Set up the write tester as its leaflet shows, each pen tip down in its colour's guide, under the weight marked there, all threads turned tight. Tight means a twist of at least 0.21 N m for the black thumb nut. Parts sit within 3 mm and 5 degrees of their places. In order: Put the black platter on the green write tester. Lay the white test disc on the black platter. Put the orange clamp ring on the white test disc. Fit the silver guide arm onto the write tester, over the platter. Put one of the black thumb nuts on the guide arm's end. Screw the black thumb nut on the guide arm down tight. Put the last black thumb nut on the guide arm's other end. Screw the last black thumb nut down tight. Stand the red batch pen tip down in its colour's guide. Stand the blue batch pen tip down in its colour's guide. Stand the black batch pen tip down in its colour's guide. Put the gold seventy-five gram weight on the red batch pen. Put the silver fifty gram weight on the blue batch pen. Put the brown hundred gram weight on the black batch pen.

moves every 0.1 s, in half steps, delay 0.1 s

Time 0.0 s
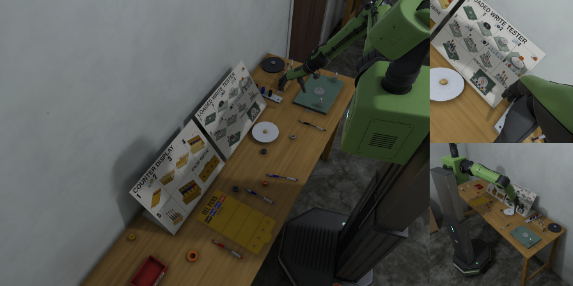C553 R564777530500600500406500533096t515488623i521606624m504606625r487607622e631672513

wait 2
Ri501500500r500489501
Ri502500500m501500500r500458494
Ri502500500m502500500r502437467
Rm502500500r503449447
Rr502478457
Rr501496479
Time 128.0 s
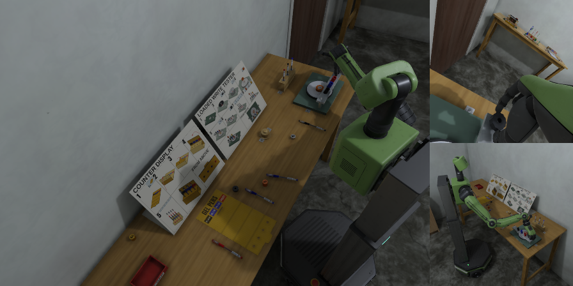C553 R634798579500600500564500577017t506523625i526565626m507545569r490541561e645766492

Rt499510500i501491499
Rt507512499i494488497
Rt510513498i493487496
Rt511508499i494490497
Ri494491497
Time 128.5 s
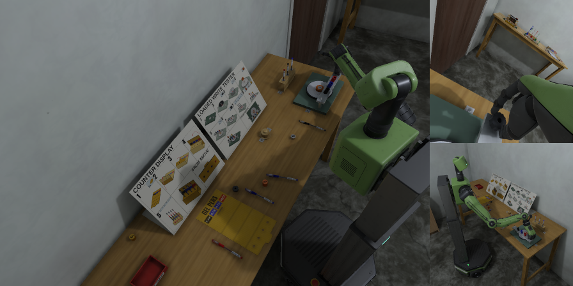C553 R635798579500600499564500577004t501532624i530557625m507545569r490541561e646766492

Rt511507499i493491496
Rt512508498i493491496
Rt512509497i493491495
R500500498t512511497i493490496
Rt511512497
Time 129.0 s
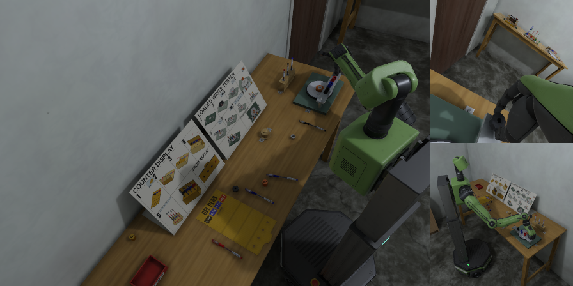C553 R635798579500600500564500577011t508527625i523561626m507545569r490541561e646766492

Rt510513496i496488496
hold
Rt503499500i498502500
Rt501496500i499505500
Rt500496500i500505500
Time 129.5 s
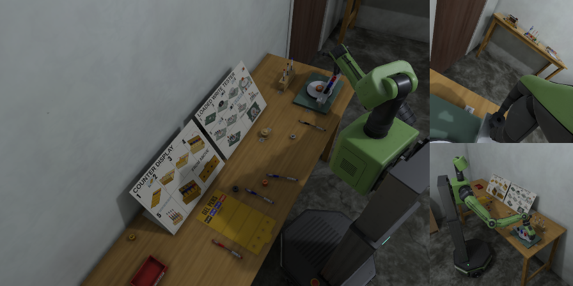C553 R635798579500600500564500577015t516524625i516564626m507545569r490541561e646766492

Rt495498500i505503500
Rt489501500i511499500
Rt484506500i514495500
Rt487507500i512493500
Rt495509499i504492499
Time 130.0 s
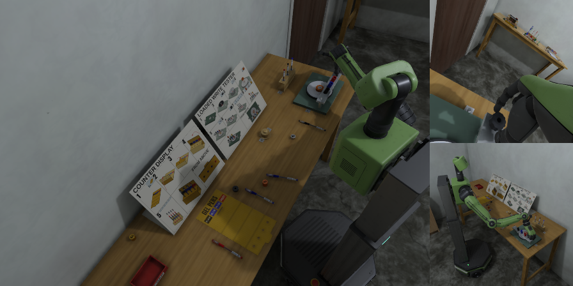C553 R635798579500600500564500577015t503524625i528564626m507545569r490541561e646766492

Rt505511499i497489498
Rt510513499i493487497
Rt511508500
Ri494490497
Rt510507499i493491496
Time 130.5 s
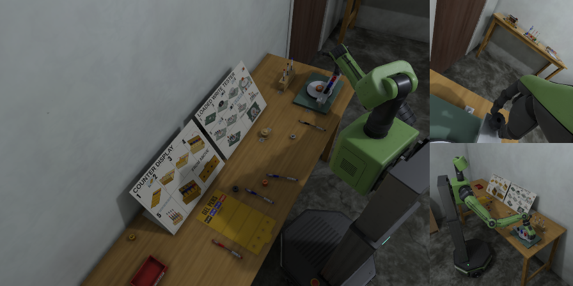C553 R635798579500600500564500577004t503532625i530557626m507545569r490541561e646766492

Rt511507498i492491496
Rt512508497
Rt513509497i494490495
Rt512511497i494489495
Rt512512497
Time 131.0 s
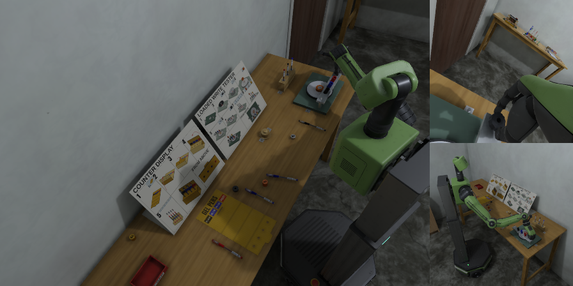C553 R635798579500600500564500577011t508527624i522561626m507545569r490541561e646766492

Ri496488496
Rt505500500i497501500
Rt502497499i498504500
Rt501496500i499505500
Rt498497500i503503500
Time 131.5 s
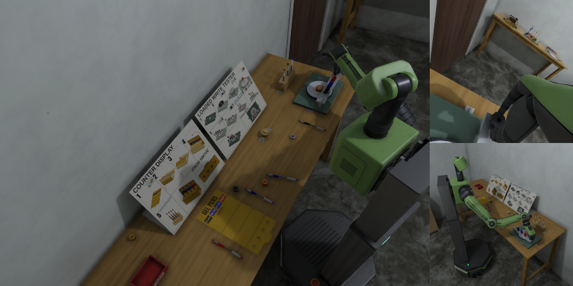C553 R635798579500600500564500577016t516524624i515565626m507545569r490541561e646766492

R500500500t491500500i508500500
Rt486504500i514496500
Rt486507500i514493500
Rt492508500i508493500
Rt501510499i500490498
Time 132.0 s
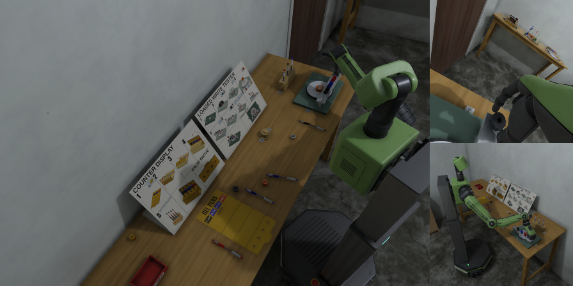C553 R635798579500600500564500577012t501526625i531562626m507545569r490541561e646766492

Rt508512499i494488497
Rt509512498i492487496
Rt511507500i493490497
Rt511507499i493491496
Rt512507499
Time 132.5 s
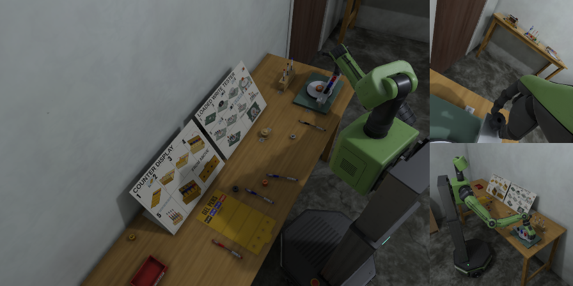C553 R635798579500600500564500577005t502531624i529558626m507545569r490541561e646766492

Rt512508498i493491496
Rt512509498i493490496
Rt513510497i493490496
Rt512512497i495489496
Rt511513496i496488496
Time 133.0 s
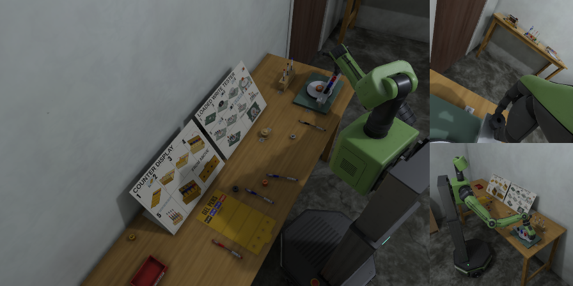C553 R635798579500600500564500577012t510526625i520562626m507545569r490541561e646766492

hold
Rt502499499i497502499
Rt500496500i499505500
Rt499496500i501505500
Rt494498500i507503500
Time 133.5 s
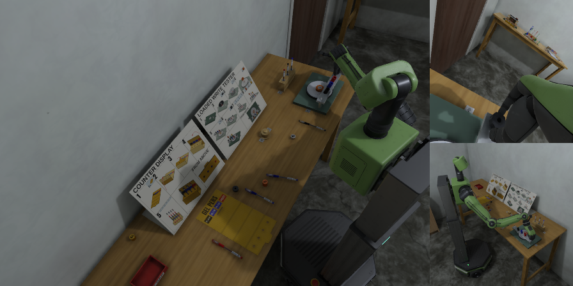C553 R635799579500600500564500577017t516523624i515565626m507545569r490541561e646766492

Rt487502500i512498500
Rt484506500i514494500
Rt489508500i510492500
Rt498509500i503491499
Rt506512499i496489497
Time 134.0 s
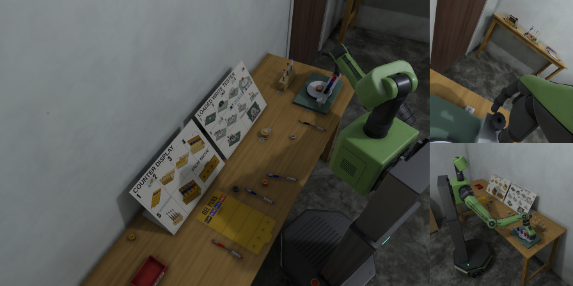C553 R635798579500600500564500577010t499528625i531561626m507545569r490541561e646766492

Rt510513498i493487496
Rt510508499i493490497
Rt511507499
Rt511507499i493491496
Rt511508498i493491496
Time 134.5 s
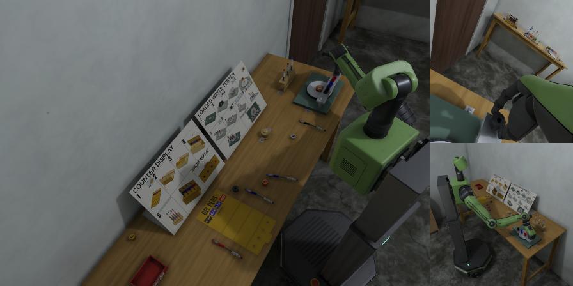C553 R635798579500600500564500577006t503530624i528558626m507545569r490541561e646766492

Rt512509498i493491496
Rt513510497i494490496
Ri494489496
Rt511513497
Ri497488496
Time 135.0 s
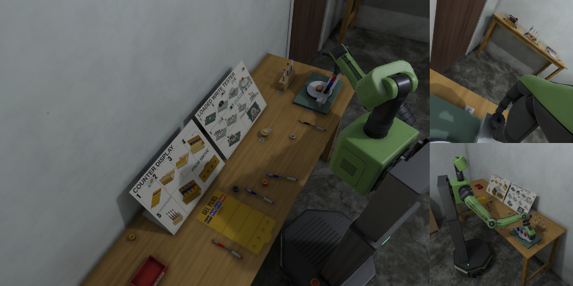C553 R635799579500600500564500577013t512526625i519562626m507545569r490541561e646766492

Rt503500500i497501500
Rt502497500i499504500
Rt501496499i500505500
Rt497497499i504503499
Rt490500500i510500500
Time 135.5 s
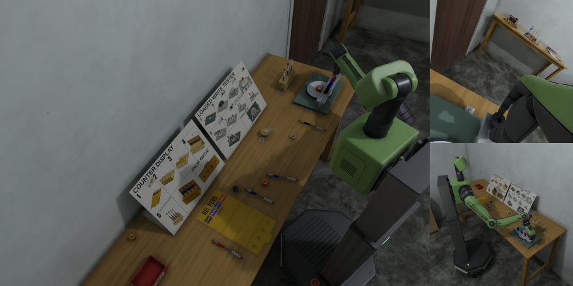C553 R635798579500600500564500577018t516522625i516566626m507545569r490541561e646766492

Rt485505500i514496500
Rt486508500i513493500
Rt493509499i506492499
Rt502511499i498490498
Rt509512499i493487497
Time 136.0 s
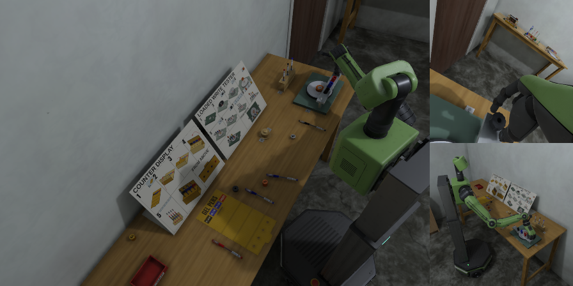C553 R635798579500600500564500577007t500530624i532559625m507545569r490541561e646766492

Rt511508500i493490497
Rt511507500
Ri494491496
Rt511508498i493491496
Rt512509498i493491496
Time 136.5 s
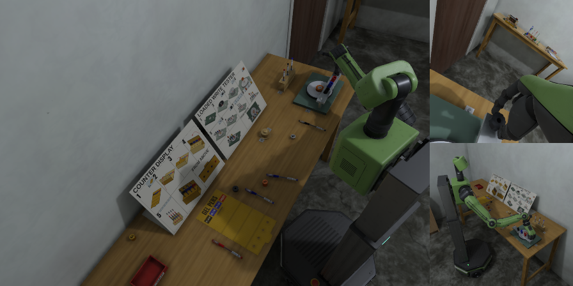C553 R635798579500600500564500577006t503530625i528558626m507545569r490541561e646766492

Rt513509497i493490496
Rt513511497i494489496
Ri495489496
Rt510513497i496488496
Rt505500500i496501500
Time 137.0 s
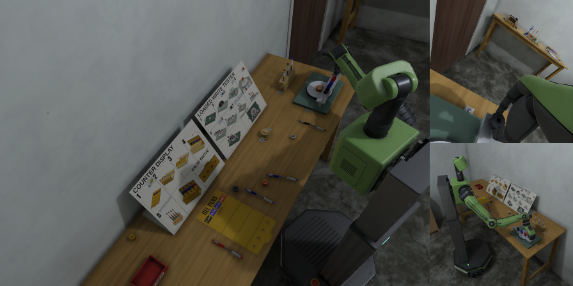C553 R635798579500600500564500577013t512526625i518562626m507545569r490541561e646766492

Rt503498500i498503500
Rt502496499i500505499
Rt499497499i502503499
R500500500t493499500i507501500
Rt487503500i513497501
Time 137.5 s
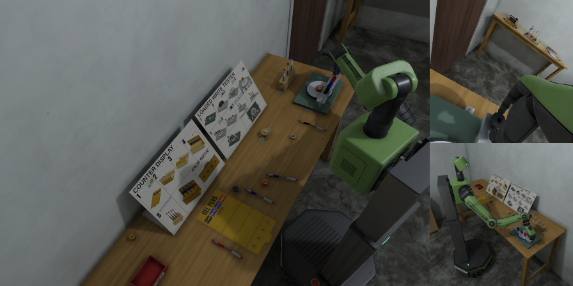C553 R635798579500600500564500577019t515522624i517567625m507545569r490541561e646766492

Rt485507500i514494500
Rt490508500i509493500
Rt499510500i501491499
Rt507512499i495488497
Rt510513498i493487496
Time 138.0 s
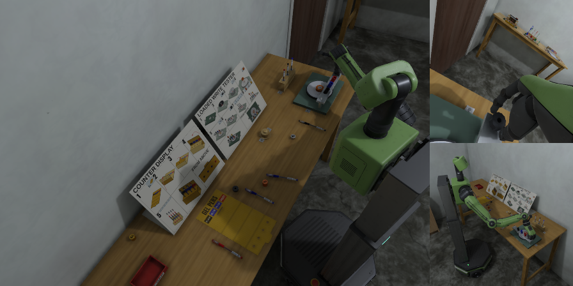C553 R635799579500600499564500577005t501531625i531558626m507545569r490541561e646766492

Rt511508499i494490497
Ri493491497
Rt511507499i493491496
Rt512508498i493491496
Rt512509497i493491495
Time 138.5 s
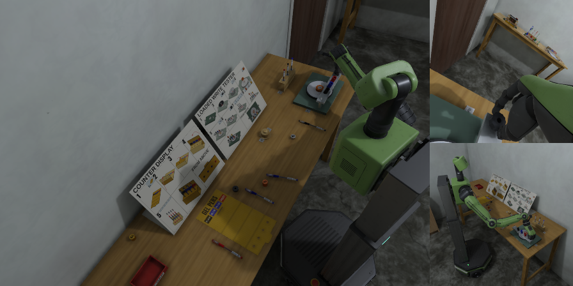C553 R635799579500600500564500577007t504529625i527559626m507545569r490541561e646766492

Rt512510497i493490496
Rt512512497i494489496
Ri496488496
Rt509514496
Rt503499500i498502500
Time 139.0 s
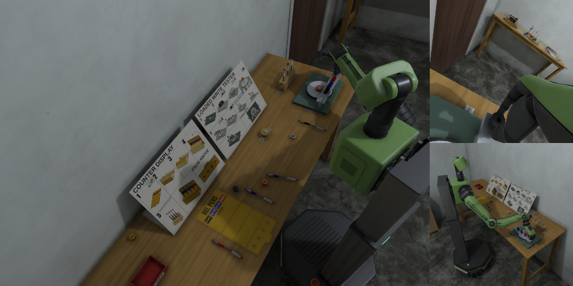C553 R635799579500600499564500577013t514526625i516562626m507545569r490541561e646766492

Rt502496499i500505500
Rt500496500
Rt496498500i505503500
Rt489502500i511499500
Rt485506500i514495500
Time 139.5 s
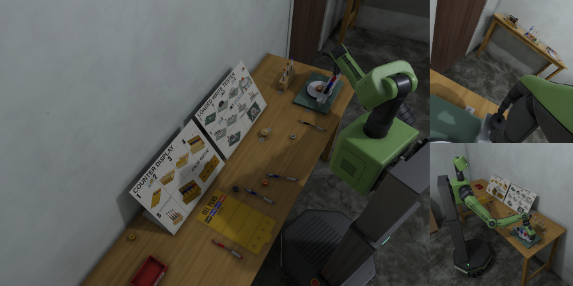C553 R635798579500600500564500577020t513521625i518567626m507545569r490541561e646766492

Rt487507500i512493500
Rt495509499i504492499
Rt504511499i497489498
Rt510513499i493487497
Rt511508500i494490497
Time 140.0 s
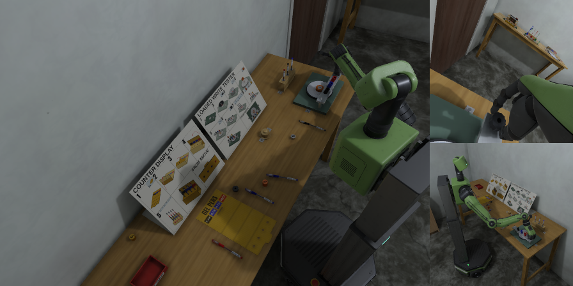C553 R635799579500600500564500577004t501532624i530557625m507545569r490541561e646766492

Ri494491497
Rt511507499i494491496
Rt511508498i493491496
Rt512508497i493491495
Rt513510497i493491496
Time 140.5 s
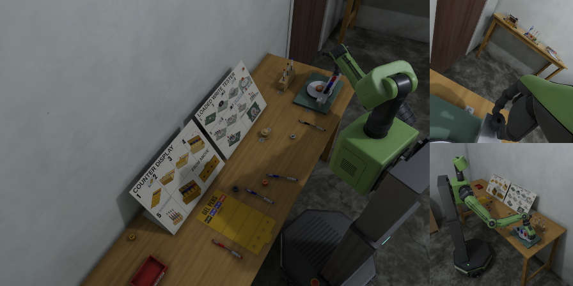C553 R635798579500600500564500577008t505529625i526559626m507545569r490541561e646766492

Rt512511497i494490496
Rt511512497i495489496
Rt510514496i496488496
Rt505500500i497501500
Rt503497500i499504500
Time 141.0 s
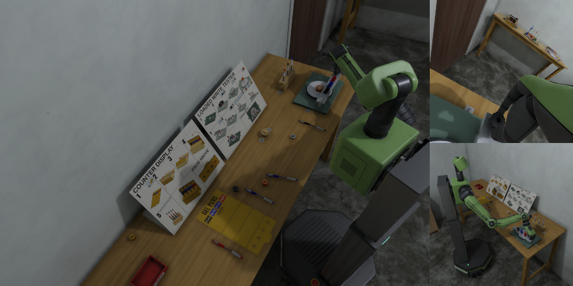C553 R635799579500600499564500577013t515525625i516562626m507545569r490541561e646766492

Rt501496500i499505500
Rt498497500i502504500
Rt491500500i508501500
Rt486504500i514496500
Rt485507500i514493500
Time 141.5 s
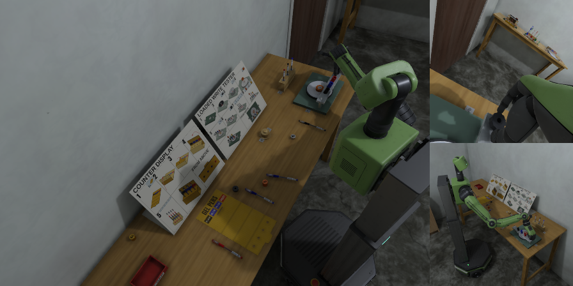C553 R635799579500600500564500577019t510522625i521567626m507545569r490541561e646766492

Rt492508499i508492499
Rt501510499i500490498
Rt509513499i494488497
Rt510512499i493488497
Rt510508499i493491497
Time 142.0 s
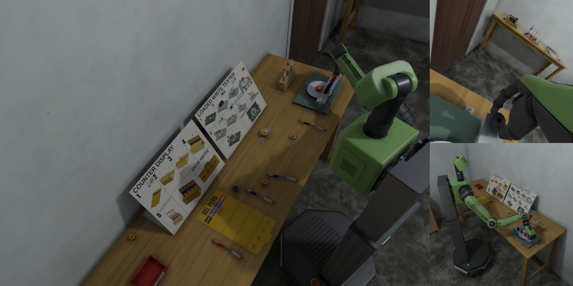C553 R635799579500600500564500577004t502532624i530557625m507545569r490541561e646766492

Rt511507499
R500502500i493491496
Rt512508498i494491496
Rt512510497i493491496
Rt512511497
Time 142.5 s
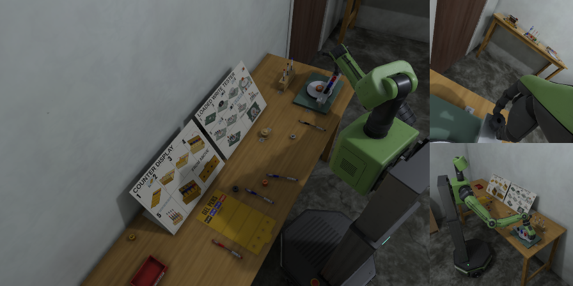C553 R635799579500600500564500577009t506528625i525560626m507545569r490541561e646766492

Rt511512497i494489496
Rt510513496
Rt509514496
Rt503499500i498503500
Rt502496500i499505500
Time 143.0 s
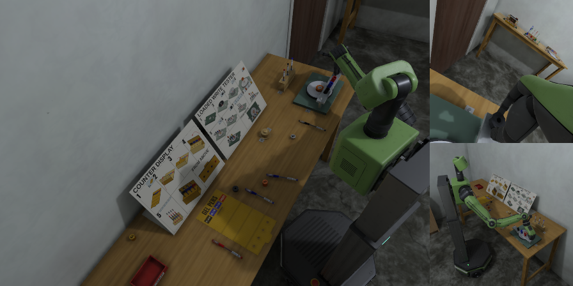C553 R635799579500600500564500577013t515525625i516562626m507545569r490541561e646766492

Rt500496500i500505500
Rt494498500i505502500
Rt488502500i512498500
Rt485507500i515494500
Rt489508499i511493499
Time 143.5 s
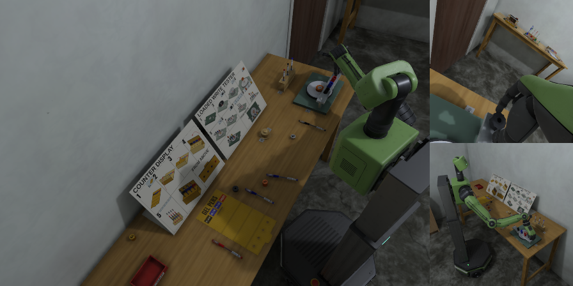C553 R635799579500600499564500577018t507522625i525566626m507545569r490541561e646766492

Rt497509499i503492499
Rt505511499i495489498
Rt509513499i492487497
Rt511508500i494490497
Ri494491497
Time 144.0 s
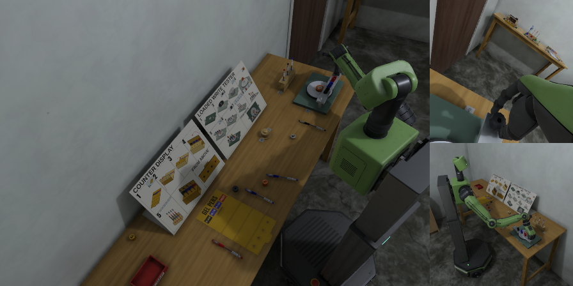C553 R634799579500600500564500577004t502532624i529557626m507545569r490541561e646766492

Rt511507499i494491496
Rt511508498i493491496
Rt512509497i493491495
Rt512510497i493490496
Rt512511497i494489496
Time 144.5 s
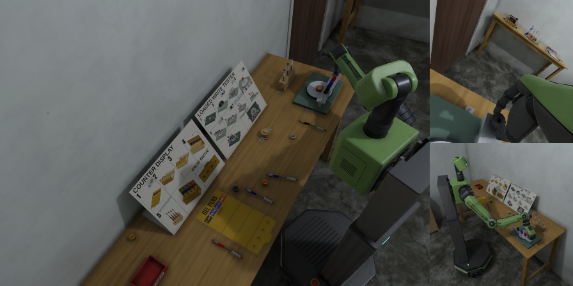C553 R635799579500600500564500577010t508527625i523561626m507545569r490541561e646766492

Ri495489496
Rt509514496
Rt503500500i498501500
Rt501497499i499504500
Rt501496500i500505500
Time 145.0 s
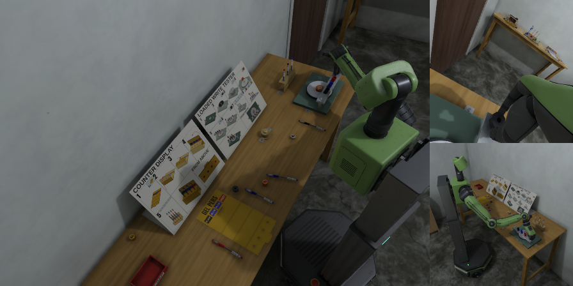C553 R635799579500600499564500577015t516524625i515563626m507545569r490541561e646766492

Rt497498500i504503500
Rt490500500i510500500
Rt485505500i514496500
Rt486507500i513493500
Rt493509499i506492499
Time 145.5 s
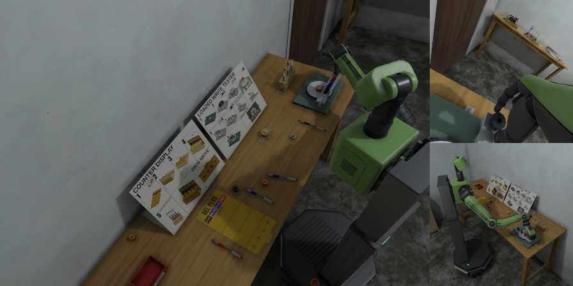C553 R635799579500600500564500577017t507523625i525565626m507545569r490541561e646766492

Rt502511499i498490498
Rt509513499i493487497
Rt511508500i493490497
Rt511507500
Rt511507499i494491496
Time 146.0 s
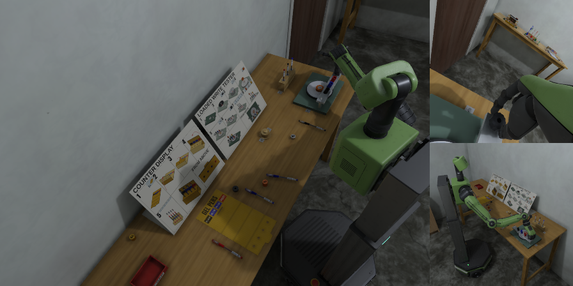C553 R635799579500600500564500577005t502531625i529557626m507545569r490541561e646766492

Rt511508498i494491496
Rt511509498i493491496
Rt512510497i493490496
Rt512511497i493490496
Rt511512496
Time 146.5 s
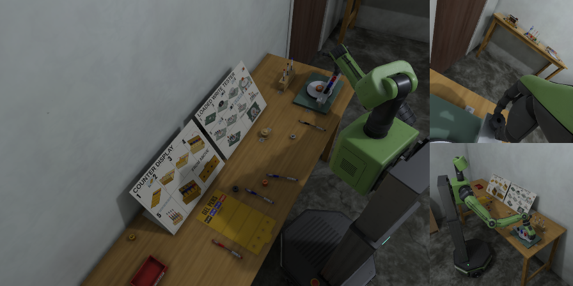C553 R635799579500600500564500577011t509527625i522561626m507545569r490541561e646766492

Rt510513496i496488496
Rt504500500i496501500
Rt503498500i498503500
Rt501496500i499505500
Rt499497499i502504499
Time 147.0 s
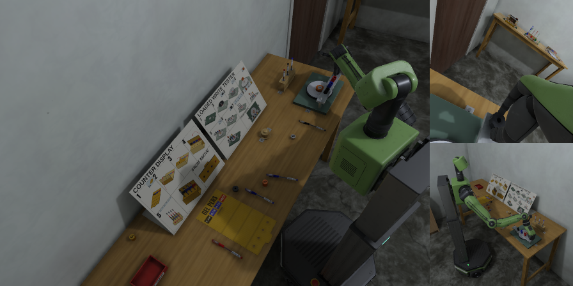C553 R635799579500600500564500577016t516523625i515564626m507545569r490541561e646766492

Rt492499500i507502500
Rt487503500i513497500
Rt485507500i514494500
Rt490508500i509492500
Rt499510500i501491499
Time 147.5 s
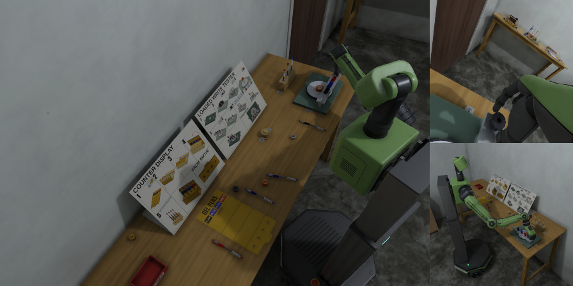C553 R635799579500600500564500577013t501525625i530563626m507545569r490541561e646766492

Rt507512499i495488497
Rt510513498i493487496
Rt511507499i494490497
hold
Rt511507499i493491496
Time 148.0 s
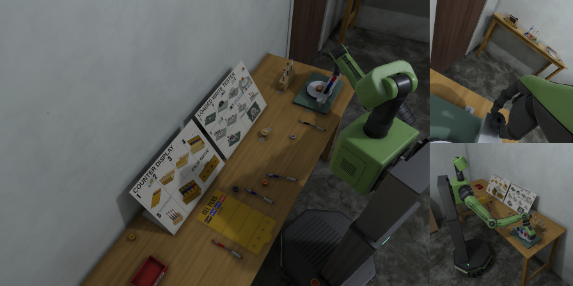C553 R635799579500600500564500577005t502532624i529558626m507545569r490541561e646766492

Rt512508498i493491495
Rt512509497i492491495
Rt512510497i493490496
Rt512512497i494489496
Ri496488496
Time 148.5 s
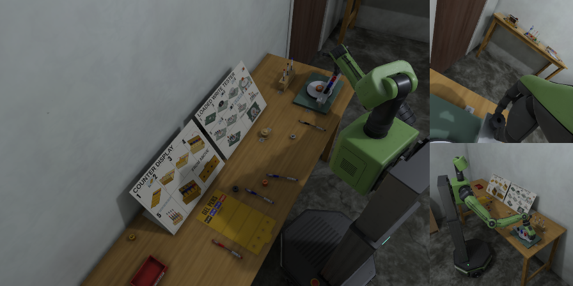C553 R635799579500600499564500577012t510526625i521562626m507545569r490541561e646766492

Rt509514496
Rt503499499i497502500
Rt502496499i499505500
Rt500496500i500505500
Rt495498500i505503500
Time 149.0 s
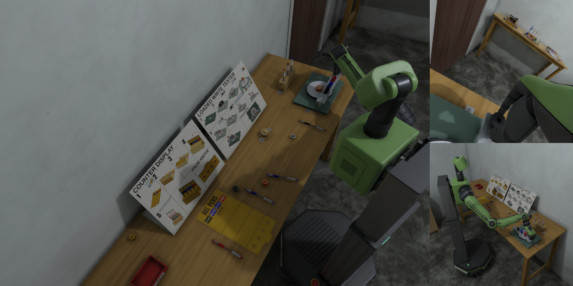C553 R635799579500600500564500577017t516523624i515565626m507545569r490541561e646766492

Rt489501500i511499500
Rt485506500i514495500
Rt487507500i512493500
Rt495509500i504492499
Rt504511500i497489498
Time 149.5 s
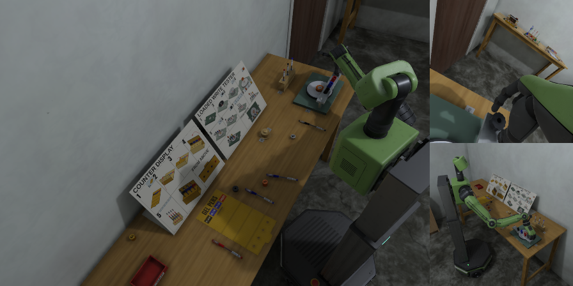C553 R635799579500600500564500577011t499527624i532562626m507545569r490541561e646766492

Rt510513499i493487497
Rt511508499
Ri494491497
Rt511507499i493491496
Rt512507499i493491496
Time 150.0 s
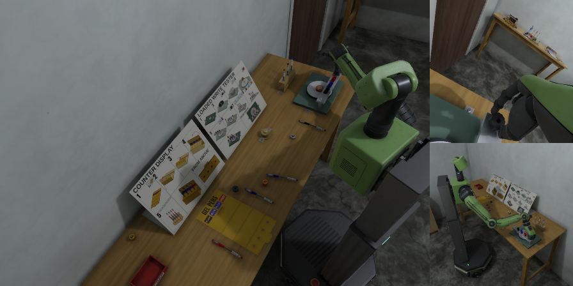C553 R635799579500600500564500577005t503531624i529558626m507545569r490541561e646766492

Rt512508498i493491496
Rt512510497i493490495
Rt513511497i494489496
Rt512512497i495489496
Ri497488496
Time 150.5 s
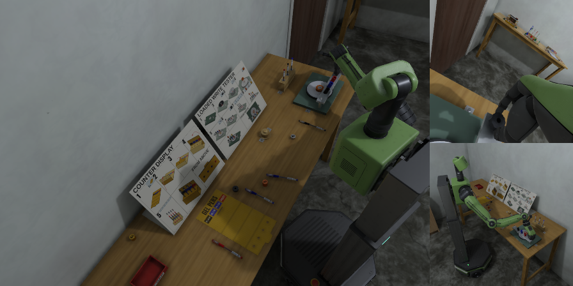C553 R635799579500600500564500577011t509527624i520562626m507545569r490541561e646766492

Rt505500500i497501500
Rt502497500i498503500
Rt501496500i499505500
R500500500t498497499i502503499
Rt492500500i509501500
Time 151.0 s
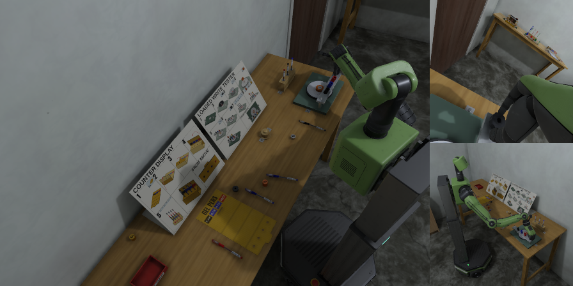C553 R634799579500600500564500577018t516522625i515566626m507545569r490541561e646766492

Rt486504500i514497500
Rt485507500i514493500
Rt492508499i508492499
Rt501510499i499490498
Rt508512499i493488497
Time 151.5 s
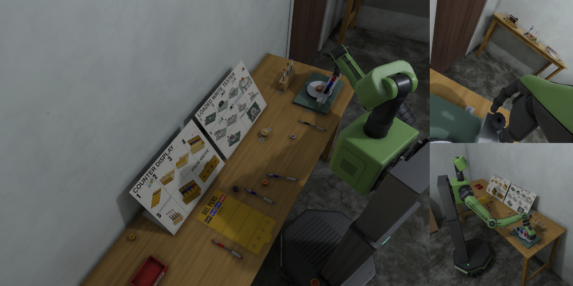C553 R635799579500600499564500577008t499529624i532559625m507545569r490541561e646766492

Rt510512499i493488497
Rt511508500i494490498
Rt511508499i494491497
Rt511508498i493491496
Rt512508497i493491495
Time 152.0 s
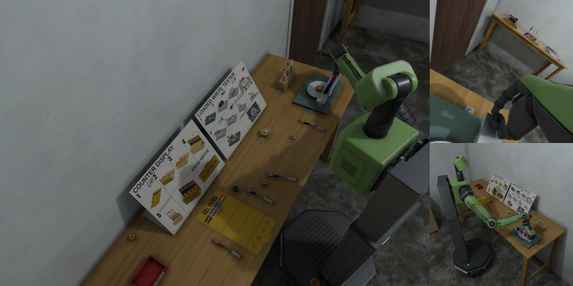C553 R635799579500600500564500577007t504530625i528558626m507545569r490541561e646766492

Rt512510497i493490495
Rt512511497i494490496
Rt511512497i495489496
Rt510513496i496488496
hold
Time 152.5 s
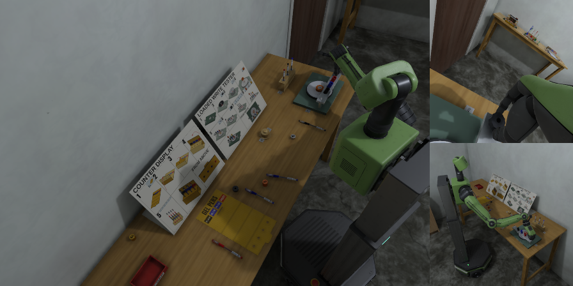C553 R635799579500600500564500577013t512526625i518562626m507545569r490541561e646766492

Rt503499500i498502500
Rt502496500i500505500
Rt500496500i501505500
Rt494498500i506503500
Rt488502500i512498500
